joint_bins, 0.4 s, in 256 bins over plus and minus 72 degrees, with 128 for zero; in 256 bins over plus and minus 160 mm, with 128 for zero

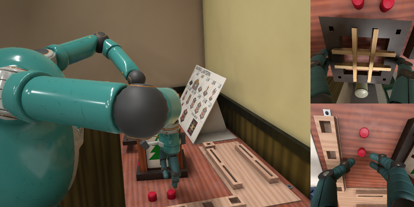R joints 80 66 -76 120 82 -78 -17, 390 -193 64, -1 1 -100, 2 100 1, 34, tips 0 -26 145, 12 25 147, -12 25 147. L joints 98 69 -103 120 -95 63 -33, 389 221 53, 1 3 -100, -27 -96 -3, 126, tips 0 86 139, 12 -82 142, -12 -82 142. Torso joints 470. Base. Camera 193 -922 506, 22 94 -27, 97 -25 -9

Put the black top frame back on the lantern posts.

128 128 128 128 128 128 128 69 128 128 128 128 128 128 128 128 128 142 138 138 133 147 143 121 255 128 128 128 128 128 128 128 128 128 128 128 128 128
